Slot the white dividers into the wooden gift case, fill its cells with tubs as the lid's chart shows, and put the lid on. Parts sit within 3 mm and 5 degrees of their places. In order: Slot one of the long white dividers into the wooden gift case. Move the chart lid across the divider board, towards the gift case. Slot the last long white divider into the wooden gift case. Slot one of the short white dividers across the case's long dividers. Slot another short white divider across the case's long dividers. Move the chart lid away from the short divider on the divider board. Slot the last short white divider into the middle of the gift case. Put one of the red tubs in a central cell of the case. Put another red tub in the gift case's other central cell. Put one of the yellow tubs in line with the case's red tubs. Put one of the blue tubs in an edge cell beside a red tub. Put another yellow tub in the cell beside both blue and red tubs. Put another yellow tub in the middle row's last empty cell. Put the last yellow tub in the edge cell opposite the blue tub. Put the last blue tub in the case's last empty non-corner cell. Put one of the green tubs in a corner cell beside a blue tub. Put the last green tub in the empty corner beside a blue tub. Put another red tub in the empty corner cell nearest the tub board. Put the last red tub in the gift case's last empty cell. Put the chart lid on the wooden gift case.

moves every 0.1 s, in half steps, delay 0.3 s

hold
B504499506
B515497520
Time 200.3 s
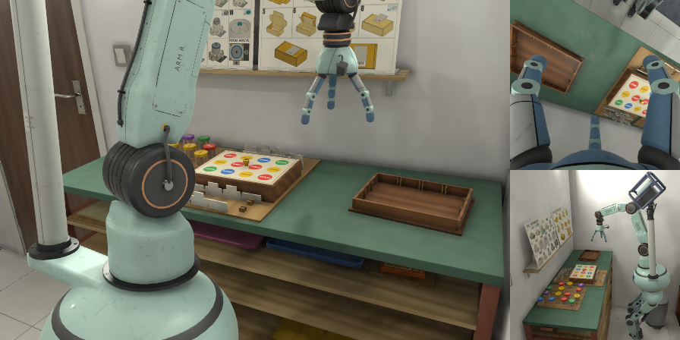C522 R545563495500600500415500553142t500418647i571541647m429541647e480478441

B525495532
B526494534
B517496523
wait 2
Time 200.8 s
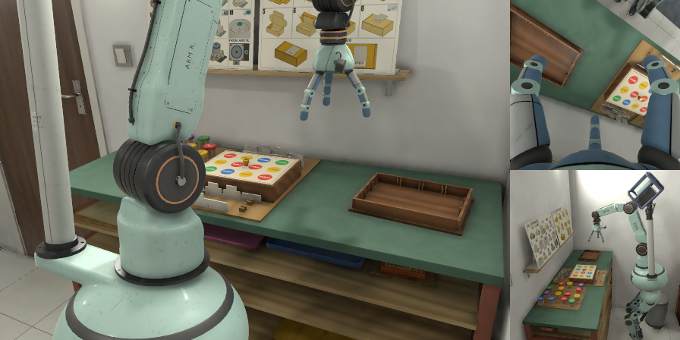C522 R545564508500600500411500546142t500418647i571541647m429541647e484478448

hold
hold
hold
hold
hold
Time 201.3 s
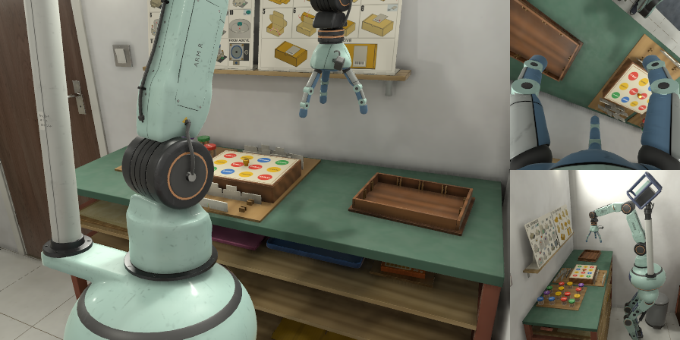C522 R544563509500600500411500545142t500418647i571541647m429541647e484478450

hold
hold
R493508518502508499500t500507500i494497500m506497500
R485516536505518496500t500512500i490494500m510494500
R477524557508528497500t500511500i490494500m510494500
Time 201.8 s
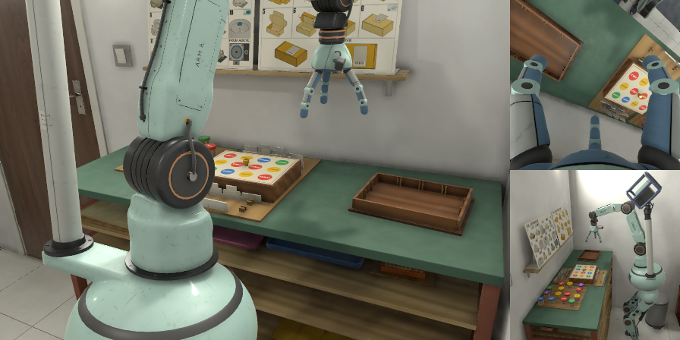C522 R544563510500600500411500545142t500418647i571541647m429541647e485478450

R471530569508534497500t500509499i491495499m509495499
R469532573509536496500t500506500i491495500m509495500
R471532574512538496500t500505500i490495500m510495500
R471530572510536497500t500505500i490494500m510494500
R469530573512536499500t500507500i490494500m510494500
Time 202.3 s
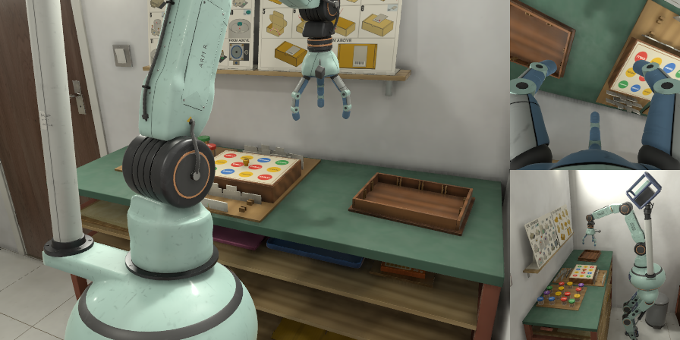C522 R539569523504600505423500564118t500432647i558533647m442533647e485480454

R469532576513538498500t500508500i490494500m510494500
R471532574513538498500t500508500i490494500m510494500
R469532573513536500500t500508500i490494500m510494500
R469532573513536500500t500508500i490494500m510494500
R471532574514536499500t500509500i489494500m511494500
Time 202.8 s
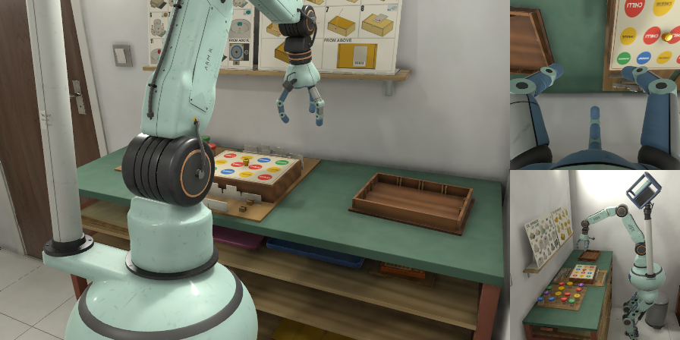C522 R530578545510599514453493588086t500443647i542524647m458524647e485485465

R472532573516536501500t500511500i489494500m511494500
R471532574514536502500t500512500i489494500m511494500
R469532573514536502500t500512500i489494500m511494500
R469532573517536502500t500512500i490494500m510494500
R471530574517536502500t500513500i495497500m505497500
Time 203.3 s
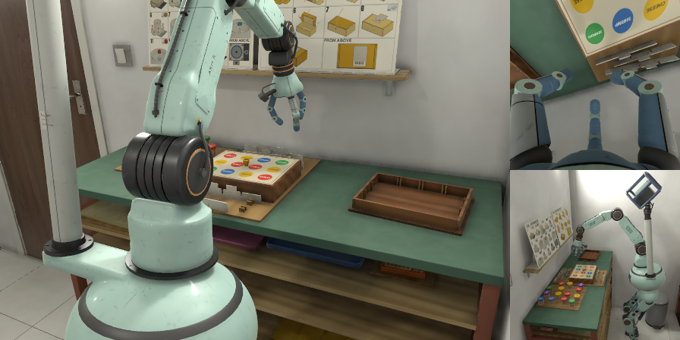C522 R523586563515597521481482597057t500456647i528517647m472517647e485490474

R471530574515534504500t500513500i496497500m504497500
R469532573516534505500t500507500i498499499m502499499
R469532573518534504500t500507497i488493495m512493495
R471532574518534504500t500504500i499499500m501499500
R471532574519534506500t500509497i490494495m510494495
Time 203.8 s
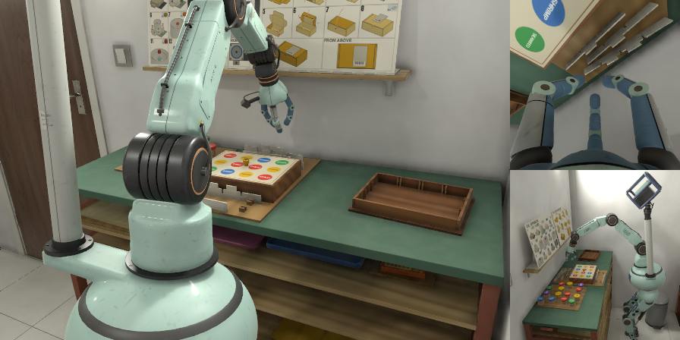C522 R514595584520594528514470594028t500475647i518510647m482510647e483501487

R471532572518532507500t500516493i483490489m517490489
R475528561516528505500t500500501i504503502m496503502
R480526547514522505500
R489524528510512503500t500492504i510507505
R495522514
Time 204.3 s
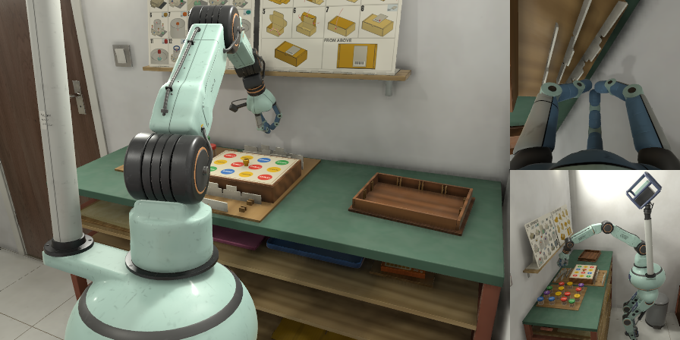C522 R506604605525590535546457578001t500489642i506502641m494502641e478518502

R500512503
R500504500500500500500m499500500
hold
R500502500
hold
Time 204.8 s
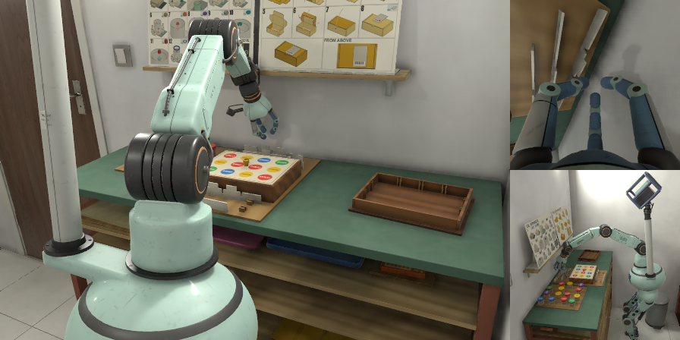C522 R504608609526589538551454573022t500481646i516509646m484510647e477522504

hold
R494518495495500504500
R490536493490502507500
R492542496
R497540500
R499530498
